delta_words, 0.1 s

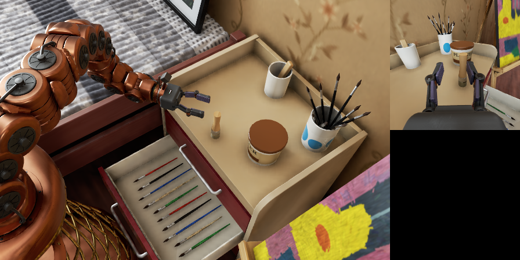R 36 929 724, 94 1 -33, -33 0 -94, 51. Camera 1369, 1 83 56, 100 -1 0

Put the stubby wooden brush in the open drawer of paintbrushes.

R left 4 down 14 near 19 cw 2
